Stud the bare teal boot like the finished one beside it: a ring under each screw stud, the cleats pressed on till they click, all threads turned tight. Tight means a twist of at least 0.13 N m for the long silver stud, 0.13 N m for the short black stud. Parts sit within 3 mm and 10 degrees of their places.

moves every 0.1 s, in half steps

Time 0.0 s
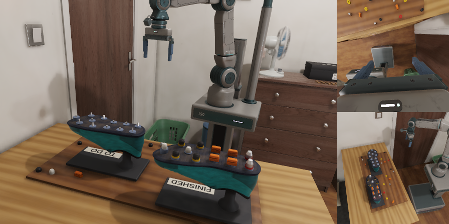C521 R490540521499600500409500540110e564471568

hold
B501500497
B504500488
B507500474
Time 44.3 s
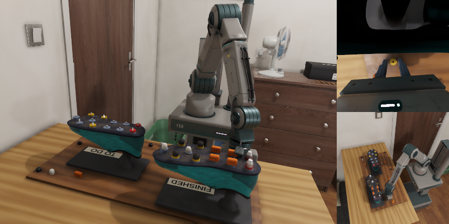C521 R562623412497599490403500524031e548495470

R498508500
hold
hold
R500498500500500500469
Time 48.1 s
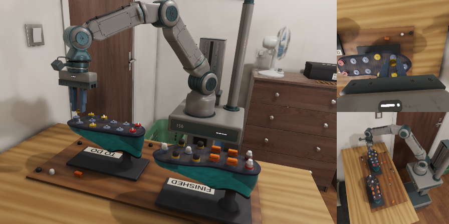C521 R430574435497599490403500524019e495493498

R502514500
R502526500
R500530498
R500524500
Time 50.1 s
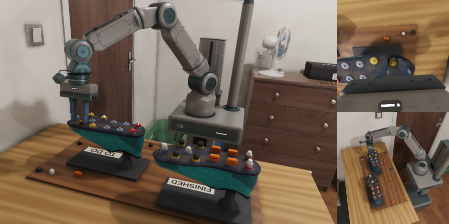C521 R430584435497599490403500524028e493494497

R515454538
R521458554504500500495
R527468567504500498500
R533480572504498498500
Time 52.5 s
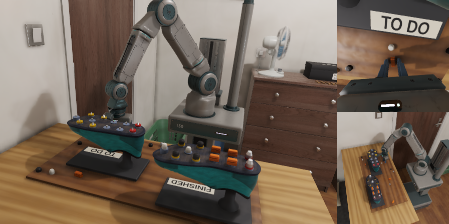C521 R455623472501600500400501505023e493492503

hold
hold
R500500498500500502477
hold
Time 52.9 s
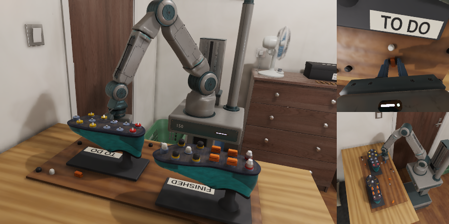C521 R455624472500600500400500505018e493492503

hold
hold
hold
hold
R504472500498488498500
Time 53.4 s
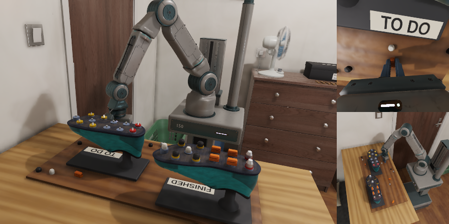C521 R455623472500600500400500504012e493492503

R508442499498474498500
R511418495498462500500
R513406488498452500500
R511396478500444498500
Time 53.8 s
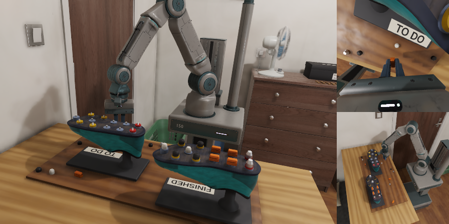C521 R457605470500600498404500473012e501484511

R513392472500438498500
R511396462500436498500
R508402453500434498500
R505416443500434500500
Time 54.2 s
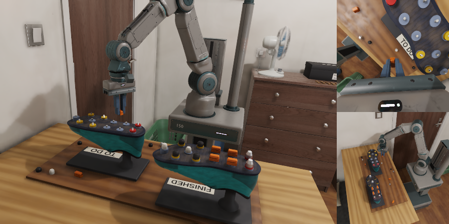C521 R459583461501600499428500431012e510478517

R502432435500436500500
R499454430500440500500
R497472428500448500500
R495490432500458502500e465522474
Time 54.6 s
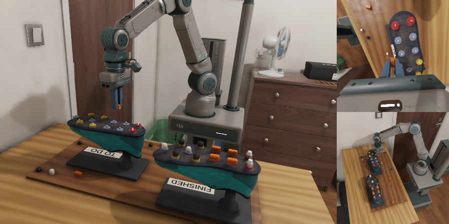C521 R459574448501600500459500409012e507480513

R493502442500468502500e466524474
R494504467500482502500
R499502488
hold
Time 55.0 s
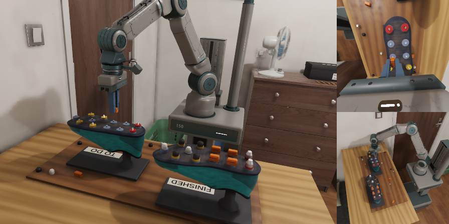C521 R459574440500600500474500404012e503483509

hold
hold
hold
R498518500
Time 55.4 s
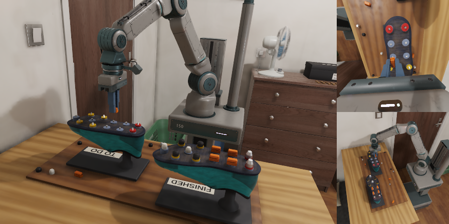C521 R458574440500600500473500404012e503483509

R498536500
R498536500
R500526500
R502520500
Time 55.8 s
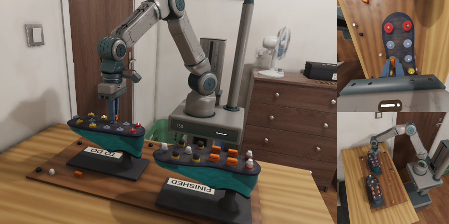C521 R458581440500600500473500404012e501485508

R500516500
R500512500
R500510500
hold
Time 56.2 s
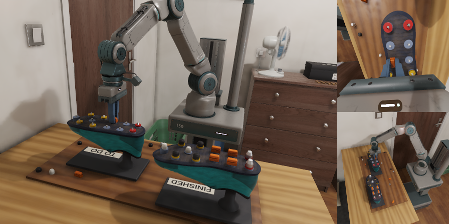C521 R458583440500600500473500404012e500485507

R500506500
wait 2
R500514500
R500522500
R500530500
R500536500
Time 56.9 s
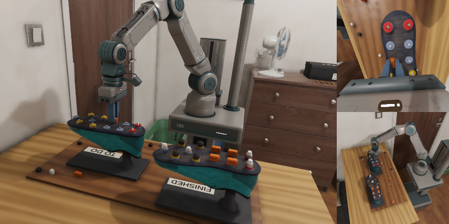C521 R458584440499600499473499404012e500486507

hold
hold
R502522500
R502512500
R502508500
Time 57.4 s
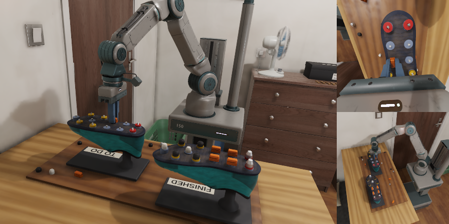C521 R458584440499600500473500404012e500486507

hold
hold
R502504500
R502498500
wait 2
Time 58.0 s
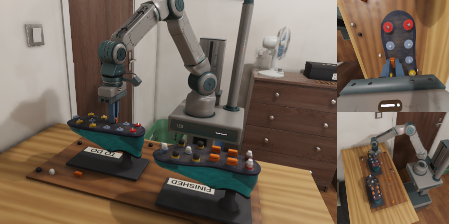C521 R458584440499600500473500404012e500485508

R502498500500500498510
R502498500500500498507
hold
hold
hold
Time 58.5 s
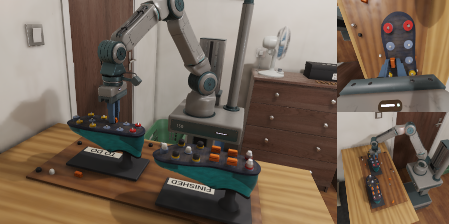C521 R458583440500600500473500404019e500485508

hold
R498476496
R491452491500500498500
R477446475500498496500
